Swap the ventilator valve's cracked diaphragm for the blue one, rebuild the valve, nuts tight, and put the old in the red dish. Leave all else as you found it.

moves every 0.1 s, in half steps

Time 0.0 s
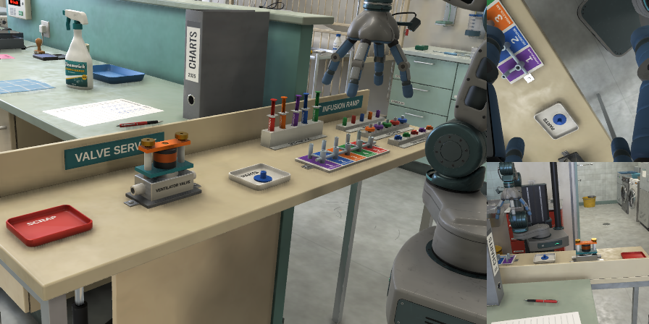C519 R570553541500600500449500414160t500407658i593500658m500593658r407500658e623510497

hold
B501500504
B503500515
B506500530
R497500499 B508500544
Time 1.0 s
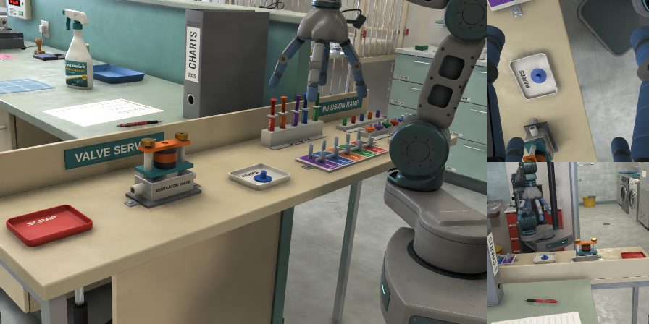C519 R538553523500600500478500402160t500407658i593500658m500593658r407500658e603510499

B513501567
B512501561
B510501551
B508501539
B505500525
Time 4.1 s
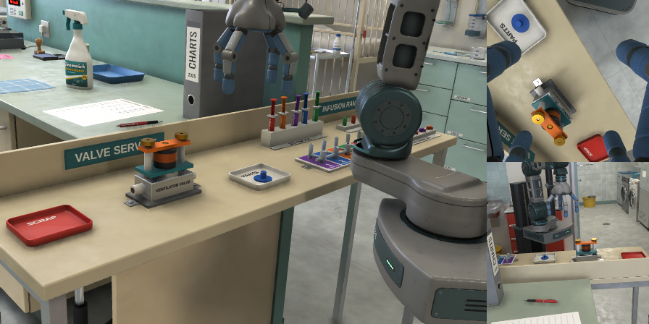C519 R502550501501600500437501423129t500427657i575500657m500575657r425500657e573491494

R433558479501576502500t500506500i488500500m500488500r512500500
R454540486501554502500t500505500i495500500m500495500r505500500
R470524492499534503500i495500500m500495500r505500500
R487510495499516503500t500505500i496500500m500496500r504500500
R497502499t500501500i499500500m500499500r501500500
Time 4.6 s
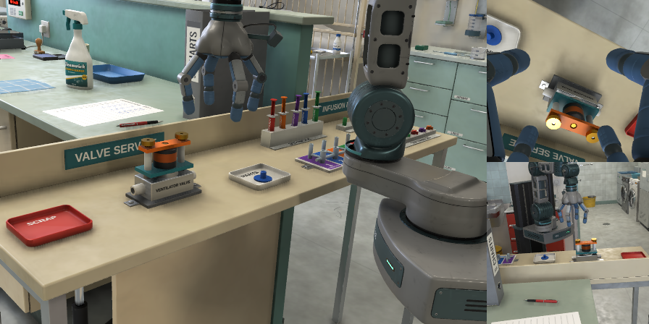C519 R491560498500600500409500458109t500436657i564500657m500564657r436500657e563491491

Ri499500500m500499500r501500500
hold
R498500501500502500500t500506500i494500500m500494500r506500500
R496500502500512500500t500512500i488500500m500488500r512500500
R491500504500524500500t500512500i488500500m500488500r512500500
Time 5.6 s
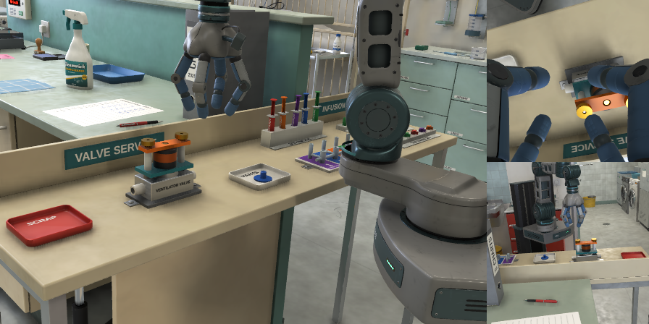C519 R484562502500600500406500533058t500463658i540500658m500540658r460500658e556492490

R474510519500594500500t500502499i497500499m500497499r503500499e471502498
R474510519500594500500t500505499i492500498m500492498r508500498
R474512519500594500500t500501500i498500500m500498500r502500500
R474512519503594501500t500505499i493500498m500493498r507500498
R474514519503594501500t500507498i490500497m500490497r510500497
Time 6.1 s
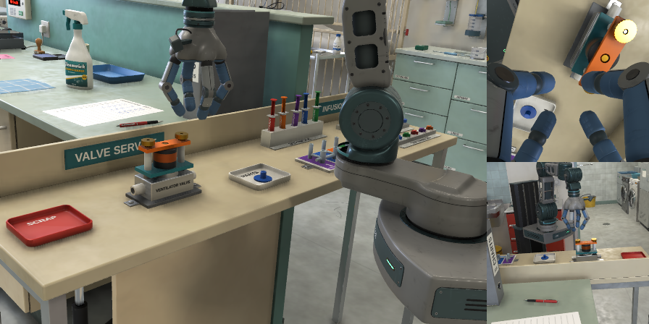C519 R477565508500600500465500594043t500469657i531500656m500531656r469500656e547492489

R473518517501594502500t500500501i500500501m500499500r501500500
R474522519500592500500t500502500i497500500m500497500r503500500
R475528518500588500500t500498501i503500502m500503502r497500502
R478534515501580502500t500499501m500502502r498500502
R487542510501554502500t500498501
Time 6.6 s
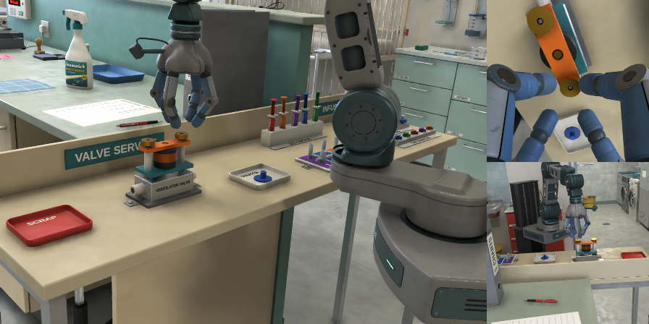C519 R471572512500600500542500591041t500470657i530500657m500530657r470500657e538494488

R494546505500528500500i502500501r498500501
R496538502m500501500
R497528499501502502500
R500514500
hold
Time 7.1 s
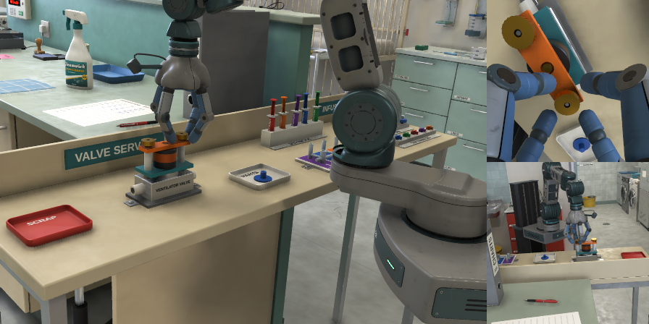C519 R470579513499600500550501587042t500470657i531500658m500531657r469500658e536495489

hold
R502500499
R502494499501500497500t500505501i494500500m500494500r506500500e503502505
Rt500511500i488500500m500488500r512500500
Rt500512500i488500500r512500500
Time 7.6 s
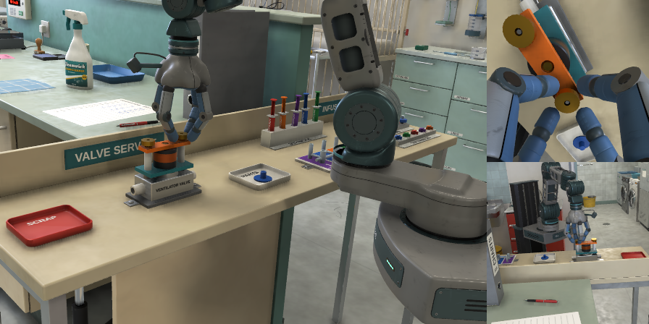C519 R470579513500600500550500587028t500477658i524500658m500524658r476500658e536495490

Rt500506498i492500497m500493497r508500497
Rt500517491i475500486m500476486r525500486
Rt500525484i464500474m500463474r538500473
Rt500523486i467500478m500466478r535500476
R500496500t500524485i465500475m500464475r537500473
Rt500525485i464500474m500463474r538500472
Rt500525484i463500473m500462473r539500471
R500496500500492500500
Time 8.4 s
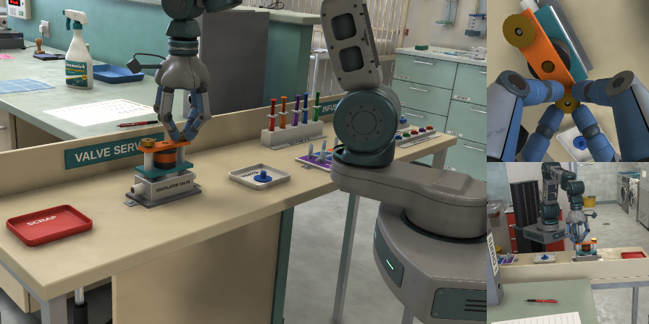C519 R470579512500600500549500587019t500481656i518500656m500520656r480500656e536495490

R500498500500450500500
R500498500501406502500
R500498500501384502500t500527482i460500469m500460469r542500467
R500498500500378500500t500531479i456500463m500455463r546500461
R501498502499378498500t500534475i453500457m500452457r549500455
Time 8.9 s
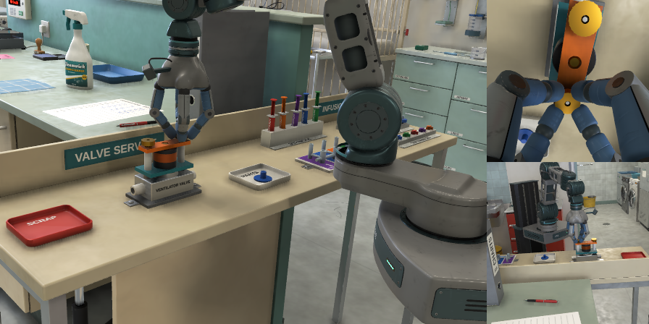C519 R470579512500600500483499599019t500481656i518500656m500519656r480500656e537496492

R499498503500380500500t500535473i451500453m500451453r551500451
R499498503500380500500
R499498503500378500500i452500454m500451454
R498498501500378500500
R498498501500380500500
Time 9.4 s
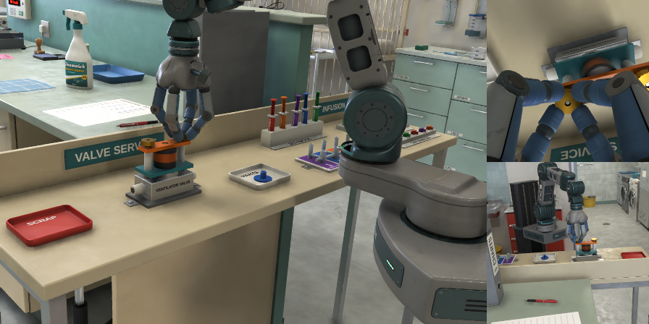C519 R471579512500600500404500527018t500482655i518500656m500519656r481500656e538496495

R498498501500380500500e504508518
R498498501500380500500
R498498501500378500500
R496498502500378500500
R496498502500380500500
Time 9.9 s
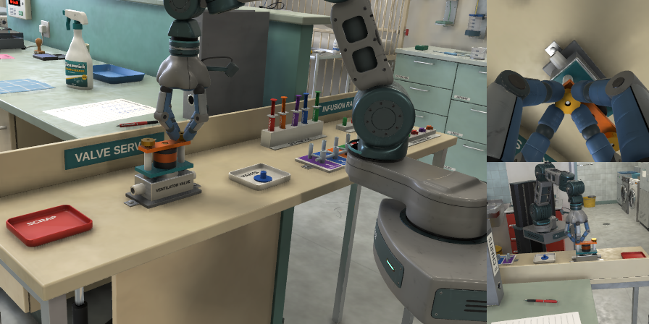C519 R471579513500600500443500418018t500482655i518500656m500519656r481500656e540498498

R498498501500380500500
R497496499500378500500
R497496499500378500500t500528482i459500468m500459468r542500466
R497494499501380502500t500510495i484500492m500484492r517500492
R497494499501396502500t500499500i501500500m500501500r499500500
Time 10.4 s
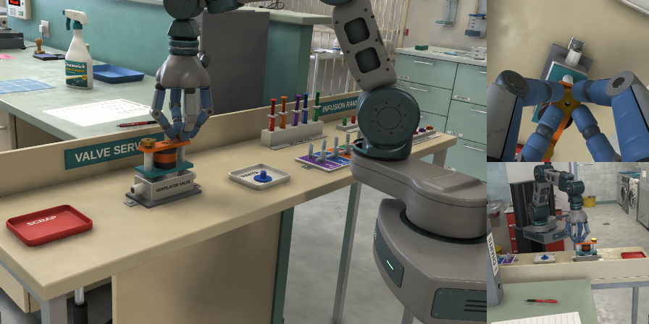C519 R471579513500600500549500413019t500481656i519500656m500520656r480500656e540499500

R497494499500476500500t500497500i503500500m500503500r497500500
R497494499500564500500t500495499i505500499m500505499r495500499
R500496500500608500500t500489501i511500500m500510500r489500500
R502498499500616500500i512500500m500511500e501498497
R500500500500618500500i509500501m500507501r493500501
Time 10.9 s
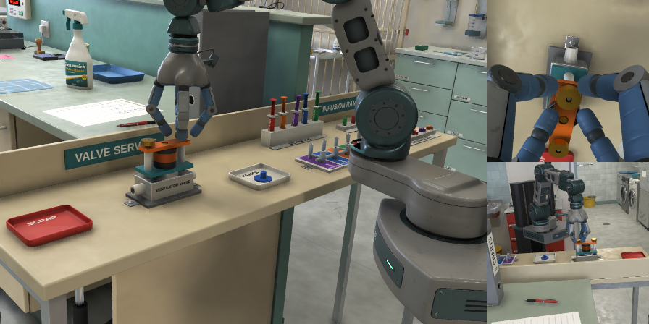C519 R470578512500600500506500400040t500471656i530500657m500530656r471500657e540498499

R501502502500618500500t500497501i503500501m500503501
R500502500500616500500
R500500500500616500500
R500498500499616498500
R500500500499616498500r499500500
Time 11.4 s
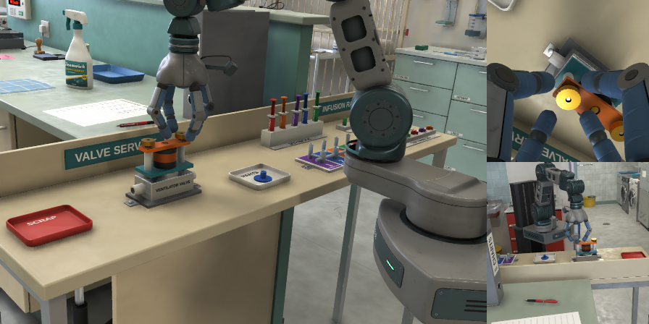C519 R470578513500600500414500448046t500468657i533500658m500533657r468500657e539497497

R500500500500616500500
R502500499500616500500e500496496
R502500499500616500500
R500500500500616500500
R499500498500616500500
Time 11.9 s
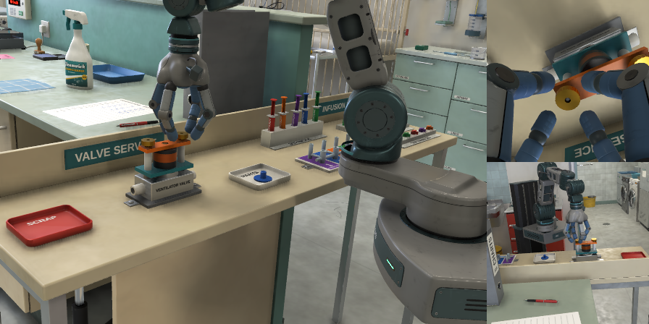C519 R470578513500600500409500542046t500468657i533500658m500533657r467500657e538496495

R500500500500616500500
R501498502500616500500
R500498500500616500500
R499500498500616500500
R500500500500616500500e498498490
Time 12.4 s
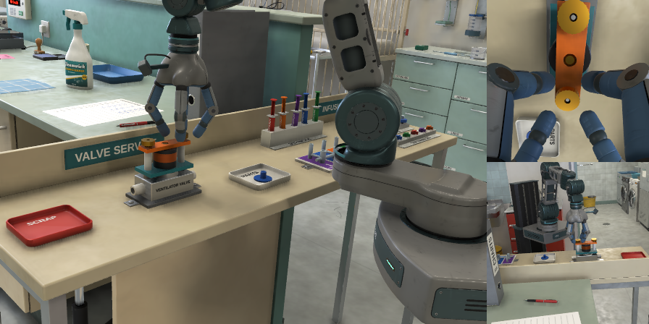C519 R470578512500600500505500600046t500468657i533500658m500533657r467500657e537495490

R500500500500616500500
R501500502500618500500
R499500498500616500500
R499500498502616499500t500506500i494500500m500495500r505500500
R500500500502616499500t500504499i494500498m500495499r505500499
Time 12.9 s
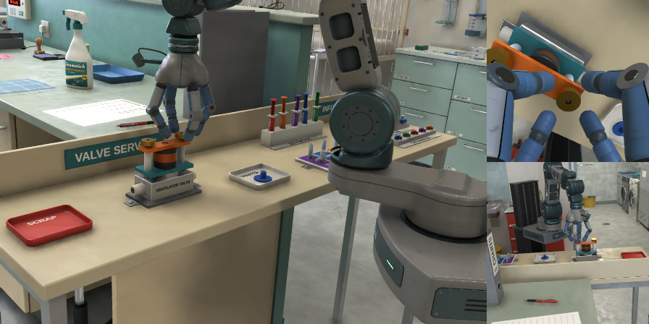C519 R470578512500600500585500552045t500468657i533500658m500533657r467500657e535495486

R500502500500608500500t500517493i474500488m500475489r525500489e498500490
R500502500500568500500t500504500i495500500m500496500r504500500
R501500502500526500500m500500502r500500502
Rt500497502i503500502m500502502r498500502
Ri499500499m500498499r502500499
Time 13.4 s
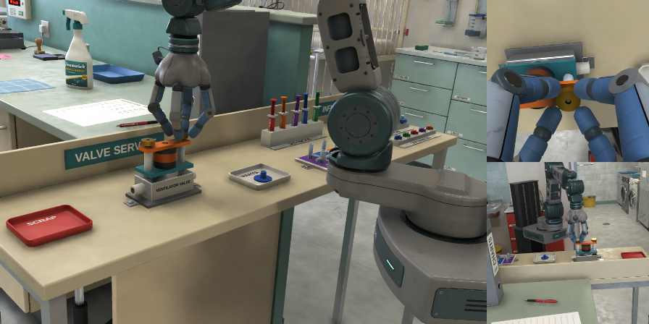C519 R470578513500600500600500491028t500477657i522500656m500524656r477500656e535495485

Rt500504498i494500497m500493497r507500497
Rt500505499i493500498m500492498r507500498
R500500500t500505499i493500498m500492498r508500498
R500500500500476500500t500503499m500492497
R500500500500430500500i493500497r507500497
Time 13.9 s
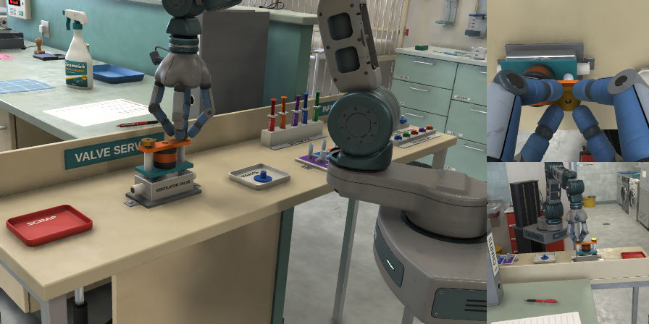C519 R470578512500600500600500505022t500480655i520500655m500521656r480500656e535495485

R500502500500394500500
R498502501500382500500t500501500i495500498m500496498r504500498
R498502501500378500500t500499500i498500499m500499499r502500499
R498502501500378500500
R498502501500378500500
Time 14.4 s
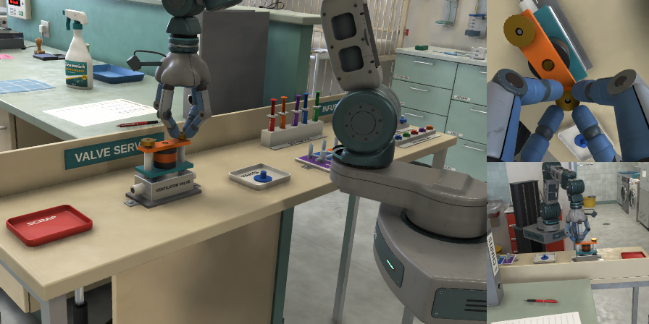C519 R470578512500600500551500586021t500480655i519500655m500520655r480500655e536495489

R500502500500378500500e508502523
R500502500498380501500
R498502501498380501500
R498502501500378500500m500498500r502500499
R500502500500378500500
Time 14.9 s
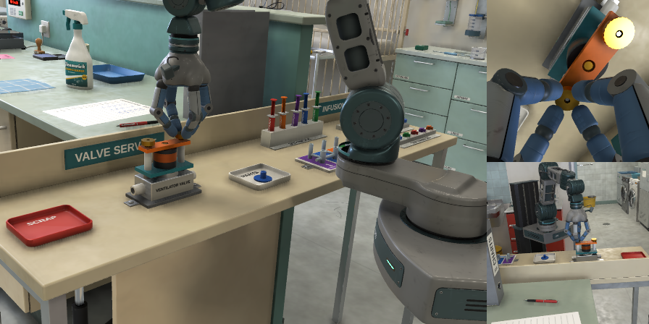C519 R470578512500600500436500576021t500479655i519500655m500519655r480500655e538496493

R500502500500380500500m500499500
R500502500500380500500t500501500
R500502500500378500500
R500502500500378500500
R498502501500380500500
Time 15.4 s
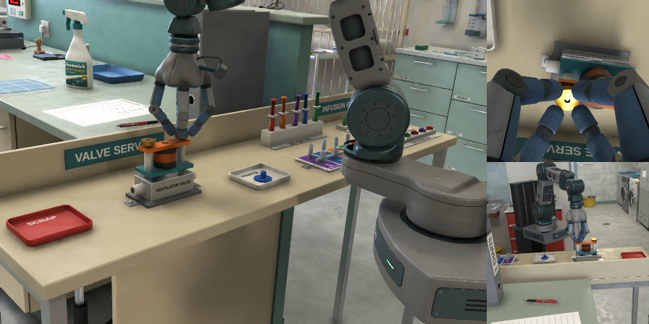C519 R470578512500600500403500475021t500479656i519500655m500519655r480500655e539496496

R498502501500380500500
R500502500502380499500
R500502500502378499500e502508514
R498502501500378500500
R499502503500380500500
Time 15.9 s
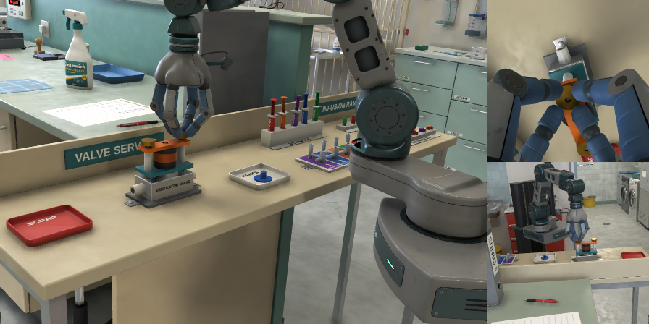C519 R470577512500600500480500402021t500479656i520500655m500519655r481500655e540498499

R498502501500380500500
R500502500500380500500
R498502501500378500500i499500500r501500500
R498502501500378500500i499500500m500499500r500499500
R498504501500424500500t500498500i502500500m500502500r498500500
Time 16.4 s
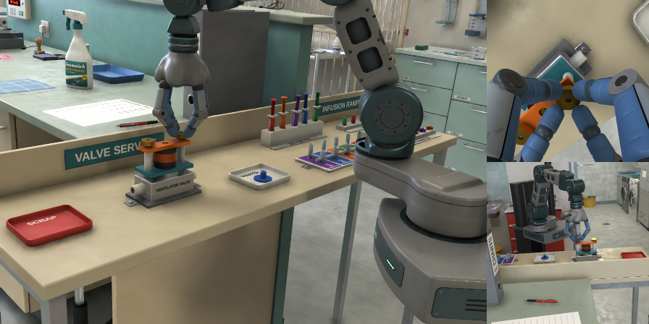C519 R470577512500600500577500437021t500479656i520500655m500520655r480500655e540499501

R499504503500518500500t500495500i504500500m500504500r496500500
R498504501500592500500t500492501i508500501m500508501r492500501
R500502500501620502500t500492502i509500502m500510502r490500502
R502500499500622500500m500509502
R500498500500620500500t500497501i505500501m500505501e498500496
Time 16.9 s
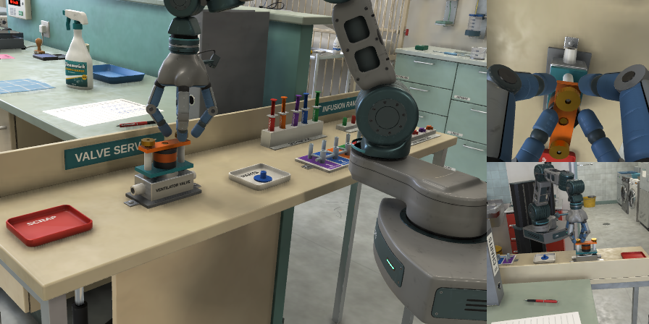C519 R471578513500600500514500401040t500471657i529500657m500529657r471500656e540498499

R498500501500620500500t500498500
R500500500500622500500
R502500499500622500500t500499500
R500500500500620500500
R500500500500620500500
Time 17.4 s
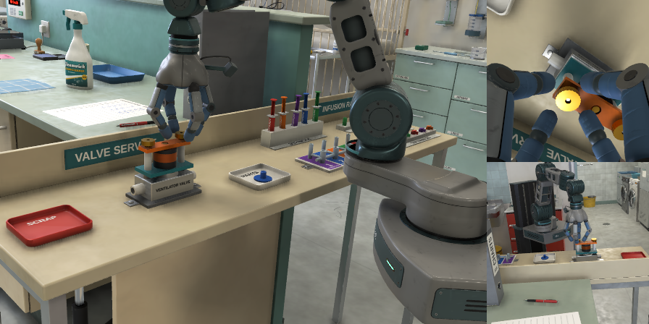C519 R470578513500600500411500454044t500469657i531500657m500531657r469500657e539497497

R500500500500620500500
R500500500500620500500
R500500500500620500500e496498495
R500500500500622500500
R500500500498622501500
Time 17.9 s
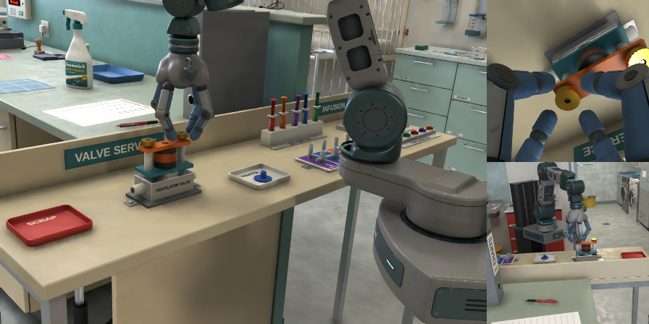C519 R470578513500600500420500560044t500469657i531500657m500531657r469500657e538496495

R499500498498620501500
R500500500500620500500
R500500500500620500500
R500500500500620500500
R500500500500620500500
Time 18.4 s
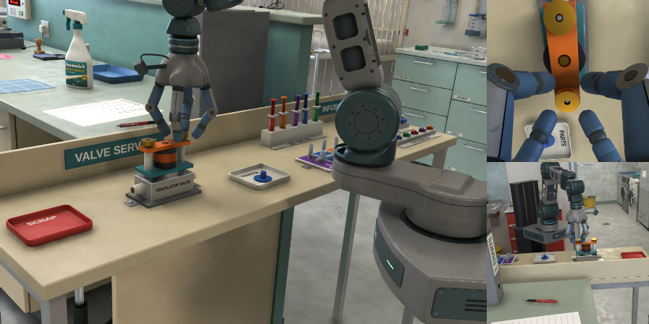C519 R470578513500600500519500598044t500469657i531500657m500531657r469500657e537495491

R500500500500620500500e497498488
R500498500500622500500
R500498500500622500500
R500500500500620500500t500510500i490500500m500490500r509500500
R500502500500620500500t500512500i489500500m500489500r510500500
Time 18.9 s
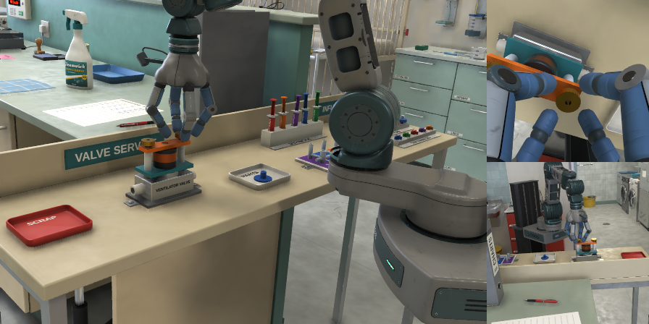C519 R470578513500600500597500525035t500473658i527500657m500528657r473500657e535495487

R500502500500598500500t500512500i489500500m500489500r511500500
R500502500502550499500t500502499i497500499m500497499r503500499
R500500500502514499500t500505497i492500496m500491496r509500496
R500500500t500509494i485500492m500483491r515500492
Rt500508496i487500494m500486493r513500494
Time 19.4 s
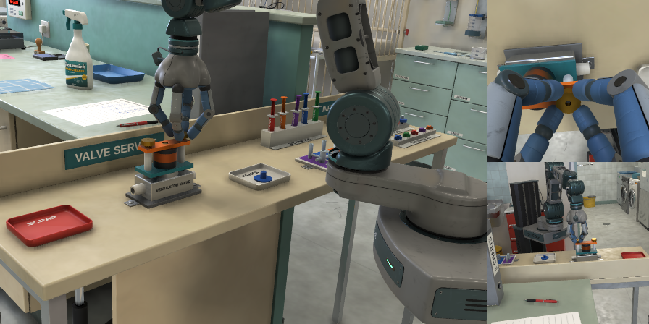C519 R470578513500600500600500491022t500481656i520500656m500521657r479500656e534495484

R500498500500476500500
R500498500500430500500i489500495e508500516
R500498500500394500500i488500494m500486493r513500494
R500498500500380500500t500508497i486500493m500484492r515500493
R500498500500380500500t500510496i484500492m500482491r517500492
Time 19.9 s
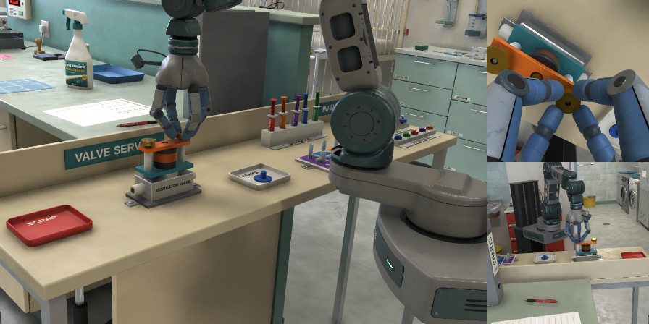C519 R470578512500600501577500564021t500481656i520500656m500521656r479500656e536495487

R500498500498380501500t500510495i483500491m500481490r518500491
R501498502498378501500
R501498502500378500500
R500498500500380500500
R498498501500380500500
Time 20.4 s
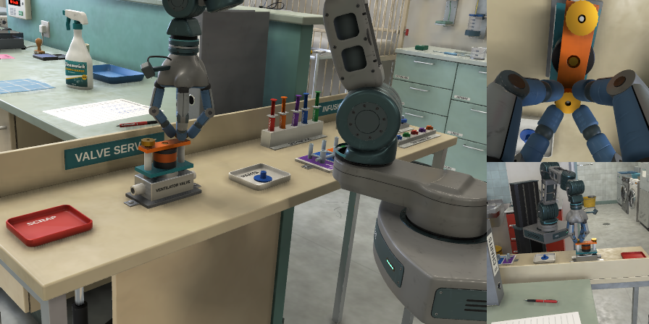C519 R470578512500600500475500597021t500481656i520500656m500521656r480500656e537495491

R499498503500380500500e506504522
R499498503500380500500
R499498503500378500500
R498498501500378500500
R498498501500380500500
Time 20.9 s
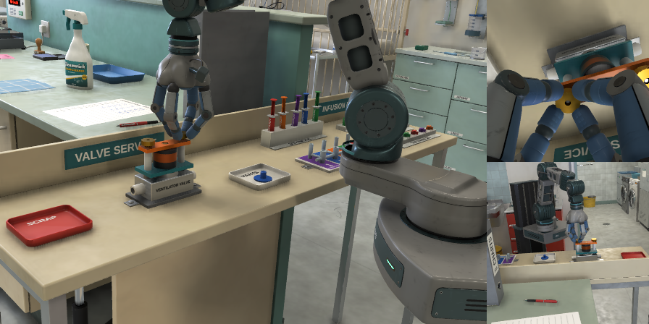C519 R471578512500600500402500520021t500480656i520500656m500520656r480500656e538496495

R498498501500380500500
R498498501500380500500
R498498501500380500500
R498498501500378500500
R498498501500378500500
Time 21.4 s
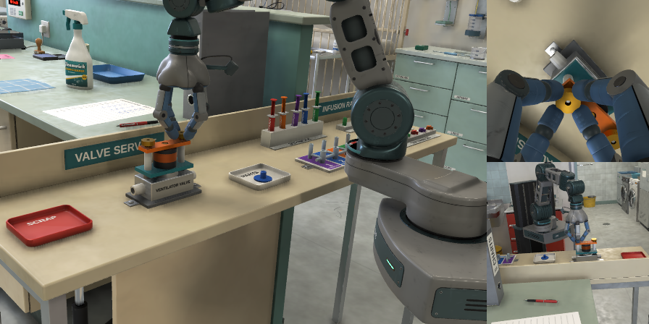C519 R471578513500600500431501428021t500480656i520500656m500521656r480500656e539497498

R498498501498380501500
R498498501498380501500
R497498499500378500500e505508511
R497498499501378502500
R497498499501380502500t500506497i490500495m500490495r510500495
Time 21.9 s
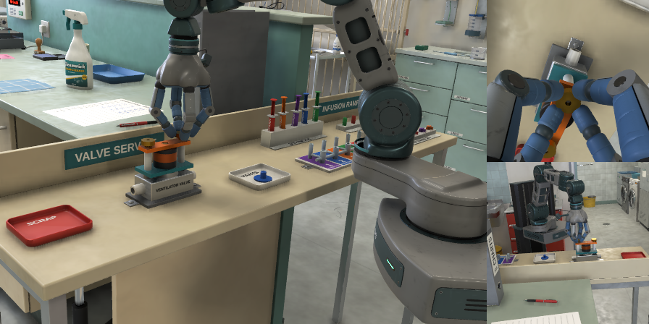C519 R471578513500600500546500411021t500481656i520500656m500521656r480500656e540499500

R499498498500380500500t500501500i499500500m500499500r501500500
R500498500500424500500t500498500i502500500m500502500r498500500
R500498500500518500500t500496500i504500500m500504500r496500500
R499498498500592500500t500492500i507500500m500506500r493500500
R499500498500618500500t500492501i507500500m500507500r492500500
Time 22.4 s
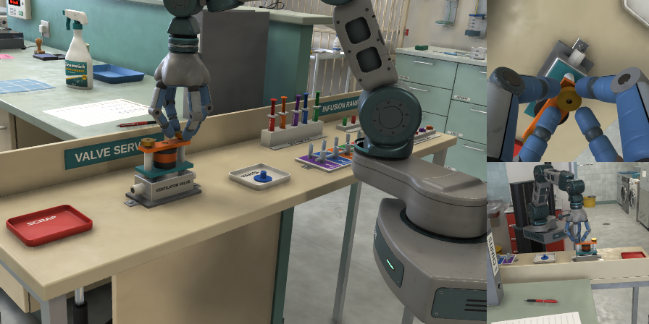C519 R470578512500600500546500411033t500474656i526500656m500526657r474500657e540499500

R500500500500620500500i506500501r494500501
R501500502500622500500t500497501
R500500500500622500500e499500498
R500500500500620500500
R501500502500620500500
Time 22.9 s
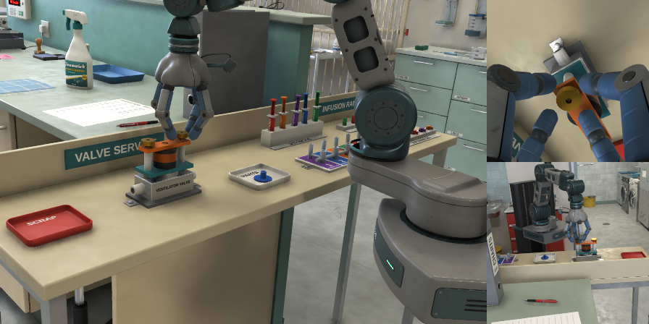C519 R470578513500600500440500420041t500470657i530500657m500530657r470500657e540498499

R500500500500620500500
R499500498500620500500
R502500499500622500500
R500500500498622501500
R500500500498620501500
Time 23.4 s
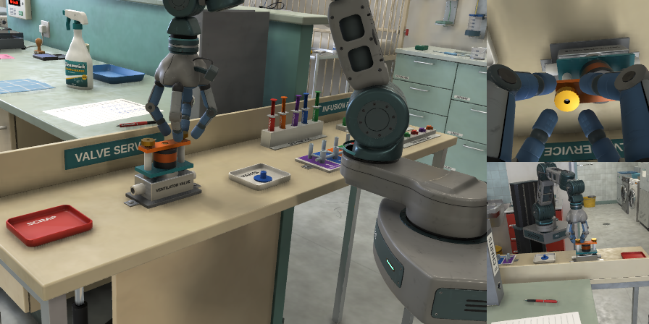C519 R470578512500600500402500520041t500470657i530500657m500530657r470500657e539496496

R500498500500620500500
R500500500499620498500
R500500500500620500500
R500500500500620500500e498498492
R500498500500620500500
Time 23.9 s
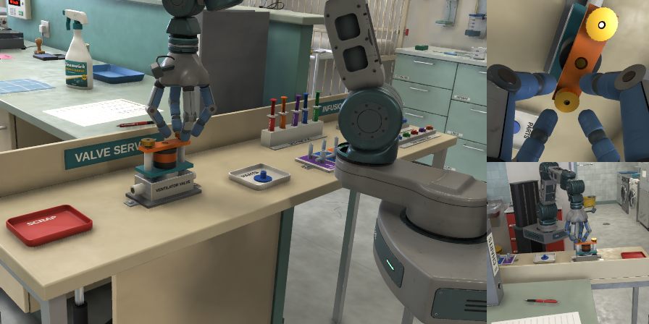C519 R470578512500600500474500597041t500470657i530500657m500530657r470500657e537496492

R501500502500622500500
R500500500500622500500
R501500497500620500500
R500500500500620500500
R500500500500620500500
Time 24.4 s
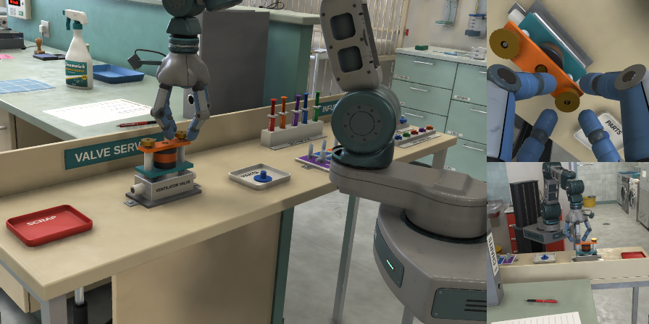C519 R470578513500600499576500565041t500470657i530500657m500530657r470500657e536495488

R500500500500620500500t500510500i490500500m500491500r510500500e497498488
R500500500502620499500t500512500i489500500m500489500r512500500
R500502500502598499500i489500500m500489501
R499502498500552500500i495500500m500496500
Rt500502499i497500499m500498499r504500498
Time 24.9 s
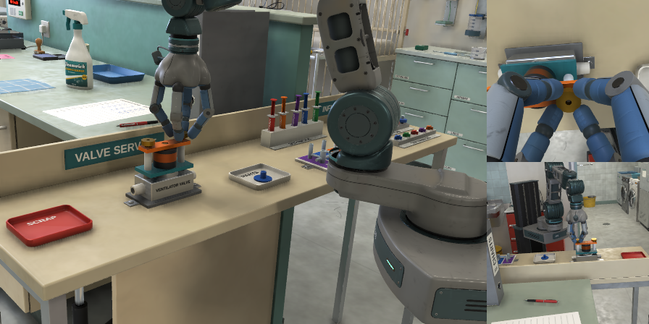C519 R470578513500600500600500491024t500480658i521500658m500522658r478500658e535495485

Rt500507496i489500494m500489494r511500494
Rt500512494i482500490m500481490r519500490
R500500500500476500500t500512494i482500490r519500490
R500500500500430500500
R500500500500394500500t500512494i482500490m500481490r520500490
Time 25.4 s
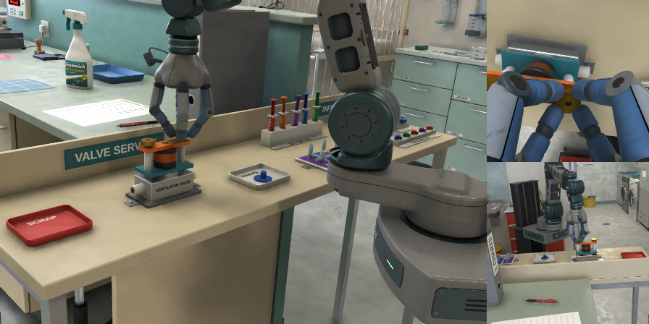C519 R470578512500600500597500525021t500481657i519500657m500521657r480500657e535495486

R500498500500382500500t500513493i480500489m500480489r521500489
R500498500500380500500e510502522
R501498502500378500500t500513494
R501498502500378500500
R501498502500380500500
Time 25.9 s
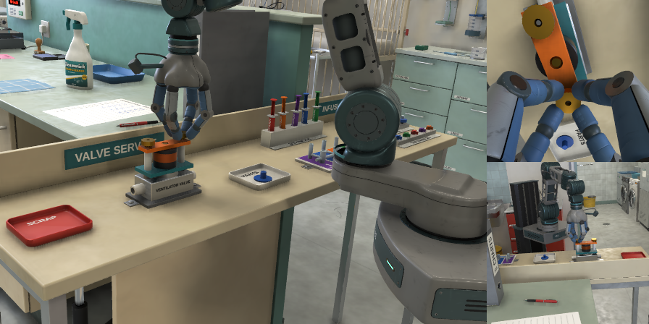C519 R470578512500600500520500598020t500481657i519500657m500521657r480500657e537495490

R499498503498380501500
R499498503498380501500
R499498503500380500500
R498498501500378500500
R498498501500378500500
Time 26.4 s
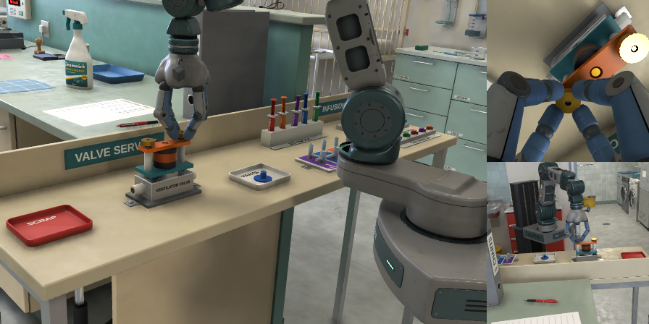C519 R471578512501600500420501560020t500481657i519500657m500521657r480500657e538496494

R498498501500380500500
R498498501500380500500
R498498501498378501500
R496498502498378501500e506506517
R496498502501380502500
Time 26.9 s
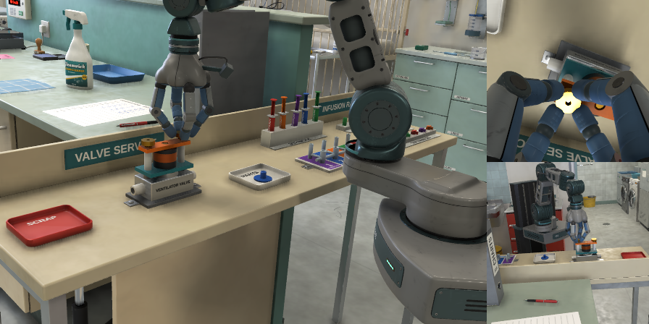C519 R471578513501600500411500454020t500481657i520500657m500521657r480500657e539497497

R498498501501380502500
R497498499500380500500
R497498499500378500500
R497498499500378500500
R497498499500380500500
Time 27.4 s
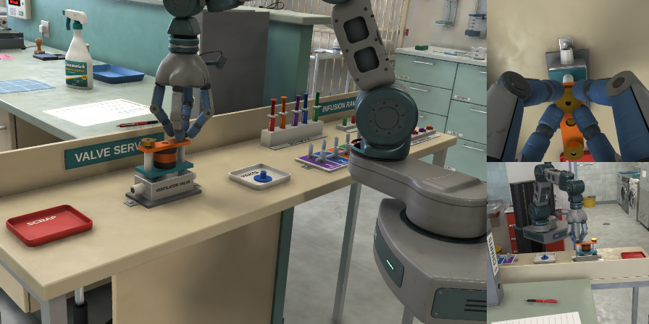C519 R471578513500600500491500400020t500481657i520500657m500521657r480500657e540498499

R497498499500380500500
R499498498498378501500t500507497i489500495m500489495r511500495
R499498498498378501500t500501500i499500500m500499500r501500500
R500498500500424500500t500498500i502500500m500502500r498500500
R500500500500518500500t500496500i504500500m500504500r496500500
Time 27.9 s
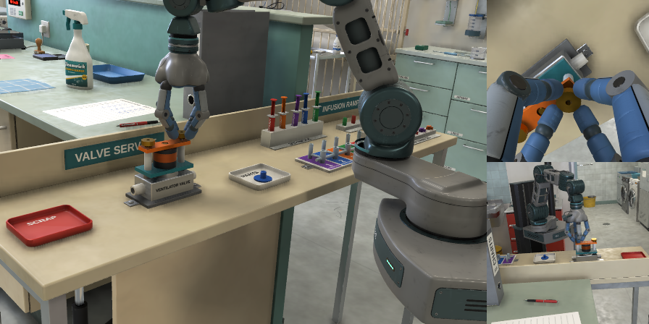C519 R470578513500600500577500437024t500479657i522500658m500523657r478500658e540499501

R500502500500592500500t500490499i509500499m500509499r491500499e501500502
R500502500500618500500t500490500i510500500m500510500r491500500
R502500499500620500500t500493500i507500500m500505500r494500500
R500500500500622500500i503500500
R500500500500622500500
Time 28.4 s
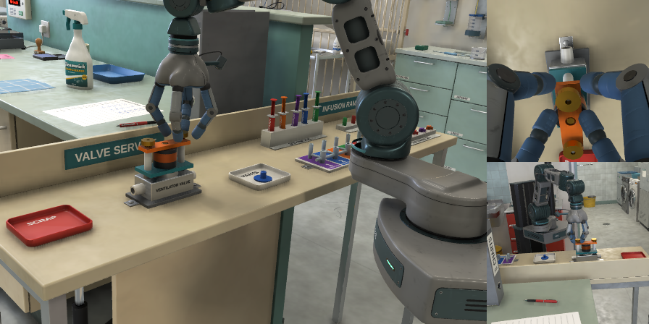C519 R470578512500600500481500402042t500469657i531500657m500531657r470500657e540498500

R500500500500620500500i499500500
R500500500500620500500
R500498500500622500500
R500500500499622498500
R500500500499620498500e496500495
